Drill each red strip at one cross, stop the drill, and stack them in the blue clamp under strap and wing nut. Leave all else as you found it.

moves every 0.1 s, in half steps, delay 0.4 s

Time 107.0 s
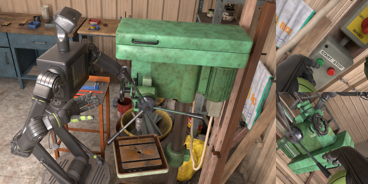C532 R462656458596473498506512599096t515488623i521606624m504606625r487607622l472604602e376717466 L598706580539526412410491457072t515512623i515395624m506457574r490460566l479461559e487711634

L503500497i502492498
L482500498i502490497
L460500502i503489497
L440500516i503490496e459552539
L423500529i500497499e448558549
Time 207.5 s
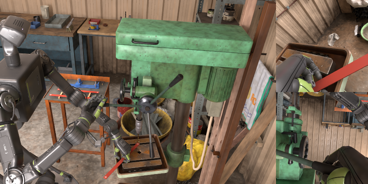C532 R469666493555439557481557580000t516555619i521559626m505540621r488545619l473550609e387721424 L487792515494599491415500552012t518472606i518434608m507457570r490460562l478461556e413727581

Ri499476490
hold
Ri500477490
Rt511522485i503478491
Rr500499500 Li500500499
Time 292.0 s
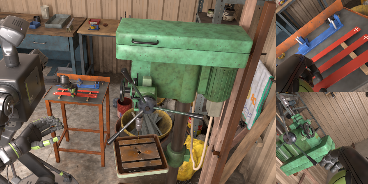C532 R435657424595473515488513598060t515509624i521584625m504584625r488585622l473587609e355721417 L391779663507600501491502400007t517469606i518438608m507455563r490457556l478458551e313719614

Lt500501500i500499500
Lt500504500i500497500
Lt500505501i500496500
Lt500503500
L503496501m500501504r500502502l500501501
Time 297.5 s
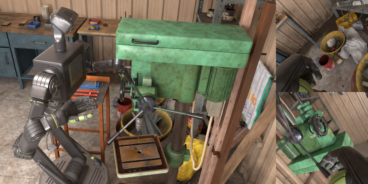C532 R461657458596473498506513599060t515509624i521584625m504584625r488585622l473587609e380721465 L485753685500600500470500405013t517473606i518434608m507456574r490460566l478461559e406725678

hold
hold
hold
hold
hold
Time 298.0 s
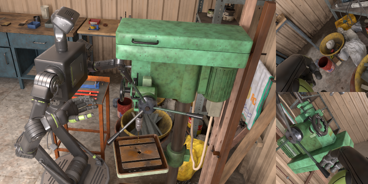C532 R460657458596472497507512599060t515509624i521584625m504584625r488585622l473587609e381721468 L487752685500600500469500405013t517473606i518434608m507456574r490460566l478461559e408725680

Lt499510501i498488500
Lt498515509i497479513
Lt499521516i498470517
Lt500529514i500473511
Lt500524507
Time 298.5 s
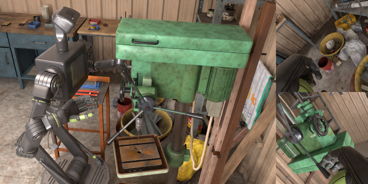C532 R461657459596472497507512599060t515509624i521584625m504584625r488585622l473587609e381721468 L488752685500600500469500405013t517473606i518434608m507456574r490460566l478461559e408725680

Li500494499
Lt499505500
hold
hold
hold
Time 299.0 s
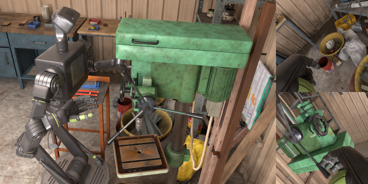C532 R461657459596472497507512599060t515509624i521584625m504584625r488585622l473587609e381721468 L488752685500600500469500405066t516507624i515396624m507456574r490460566l478461559e408725680

hold
hold
L517504487495502498500
L533510475488506492500
L552516461482508487500
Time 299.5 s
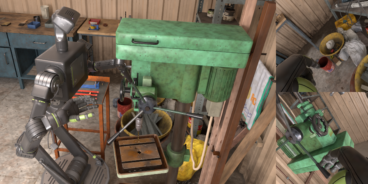C532 R461657459596472497507512599060t515509624i521584625m504584625r488585622l473587609e381721468 L488752685500600500469500405072t515512623i515394624m507456574r490460566l478461559e408725680

L569520451479510484500
L582520439474514482500e542522476
L591520430471516479500e545522472
L593512424472516476500e548524467
L592502421472514476500e549522465
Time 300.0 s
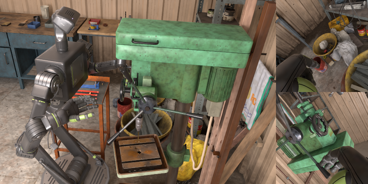C532 R461657459596472497507512599060t515509624i521584625m504584625r488585622l473587609e381721468 L494755680505600492466494406072t515512623i515394624m507456574r490460566l478461559e412727677

L591494419474514476500
L591486417475514473500
L586482416476514475500
L584474415476514475500
L579464415478514474500
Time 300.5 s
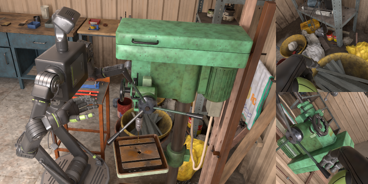C532 R461657459596472497507512599060t515509624i521584625m504584625r488585622l473587609e381721468 L519758659520592465451479415072t515512623i515394624m507456574r490460566l478461559e425734669

L575456414478514474500
L571450416478512476500
L570446414480512475500
L567444415480512475500e552492461
L562438415480512475500
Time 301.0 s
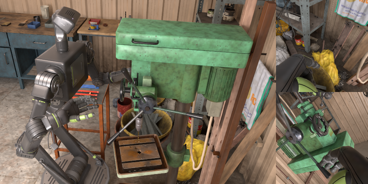C532 R461657459596472497507512599060t515509624i521584625m504584625r488585622l473587609e381721468 L542752634533575443435474429072t515512623i515394624m507456574r490460566l478461559e439737657

L554430416483512477500
L546424419483512477500
L543422420483510477500
L541422423483510477500e544478471
L534428432486508480500e543474488
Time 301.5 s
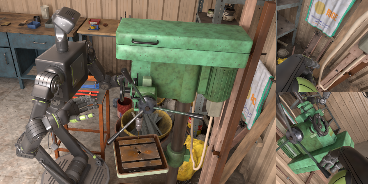C532 R461657459596472497507512599060t515509624i521584625m504584625r488585622l473587609e381721468 L561736610540554425421478442072t515512623i515394624m507456574r490460566l478461559e453736645

L528440445487506483500e536476489
L521456460491506486500e528480494
L514470474495504491500e521484505
L507484489496502495500e513490506
Le503496503
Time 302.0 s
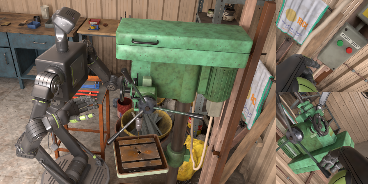C532 R461657458596472497507512599060t515509624i521584625m504584625r488585622l473587609e381721468 L573715587540533415412487454072t515512623i515394624m507456574r490460566l478461559e466730636

hold
hold
hold
hold
L497496503
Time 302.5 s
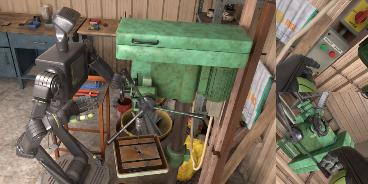C532 R461657459596472497507512599060t515509624i521584625m504584625r488585622l473587609e381721468 L577708579539525412410491457072t515512623i515394624m507456574r490460566l478461559e470727636

L495496504
hold
hold
hold
hold
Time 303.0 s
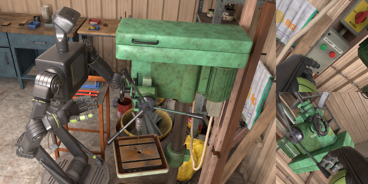C532 R461657459596472497507512599060t515509624i521584625m504584625r488585622l473587609e381721468 L576708579540525412410491457072t515512623i515394624m507456574r490460566l478461559e470727636

hold
hold
hold
hold
hold
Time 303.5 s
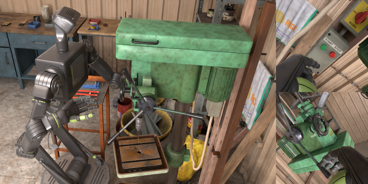C532 R461657459596472497507512599060t515509624i521584625m504584625r488585622l473587609e381721468 L576708580540525412410491457072t515512623i515394624m507456574r490460566l478461559e470727636

hold
L514496493
L534494483
L552492472e544464475
L561494464e552452480
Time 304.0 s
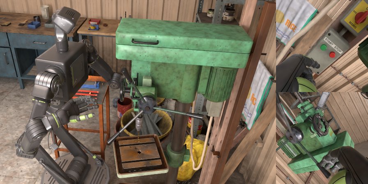C532 R461657459596472497507512599060t515509624i521584625m504584625r488585622l473587609e381721468 L576708580540525412410491457072t515512623i515394624m507456574r490460566l478461559e470727636

L557494470e548450480
L547492478500498500500e538456475
L534494483
L522496492
L518496497
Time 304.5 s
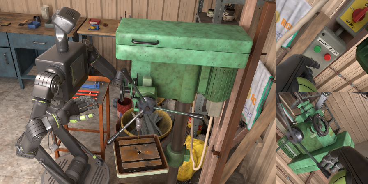C532 R461657458596472497507512599060t515509624i521584625m504584625r488585622l473587609e381721468 L587707573539525412410491458072t515512623i515394624m507456574r490460566l478461559e479719632

L519498499
L519498499
L519498499
L518498502
L518498502
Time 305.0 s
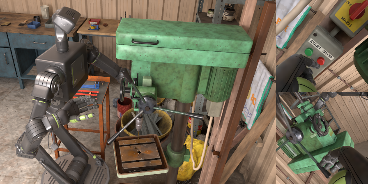C532 R461657459596472497507512599060t515509624i521584625m504584625r488585622l473587609e381721468 L596706568540526412410491457072t515512623i515394624m507456574r490460566l478461559e486711627

L513498500i502495498
L504498499i502492498
L482500498i503489497
L460500502i503488496
L440498516i503489496e462556540
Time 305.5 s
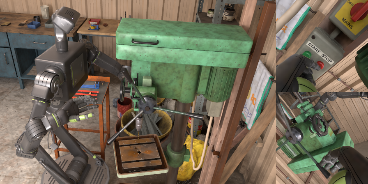C532 R461657459596472497507512599060t515509624i521584625m504584625r488585622l473587609e381721468 L601706568540526412411491456069t515512623i514400625m507456574r490460566l478461559e489705624

L421500529i500498499e452562554
L417502540i499500500
L421502547
L440502540
L459502528i499500500
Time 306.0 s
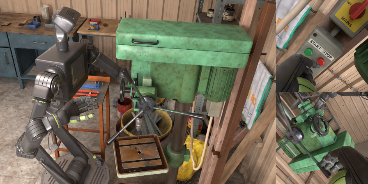C532 R461657458596472497507512599060t515509624i521584625m504584625r488585622l473587609e381721468 L594706569540526412411491456072t515512623i517394623m507456574r490460566l478461559e484713628

L478500515
hold
L497498503
hold
hold
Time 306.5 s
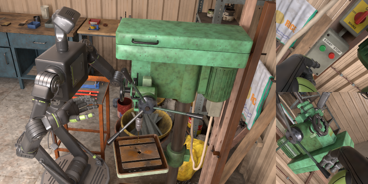C532 R461657459596472497507512599060t515509624i521584625m504584625r488585622l473587609e381721468 L577707579540526412410491456072t515512623i515394624m507456574r490460566l478461559e472724640

hold
hold
L487510511507500506500t500486502i500510502
L475522518513500512500t500484502i500511502
L461534527519500516500t500487501i500513500
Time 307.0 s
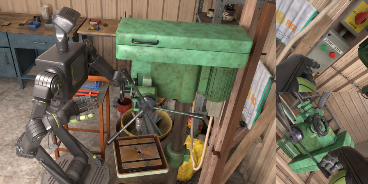C532 R461657459596472497507512599060t515509624i521584625m504584625r488585622l473587609e381721468 L576707580540526412410491457072t515512623i515394624m507456574r490460566l478461559e471725641

L449546536525500521500i500511493
L437558547531498525500i500511488
L429564556534496528500t500500497i501511484e473502553
L425568562535494530500t500495493i501510489
L424566565534492528500t501489485i502510494
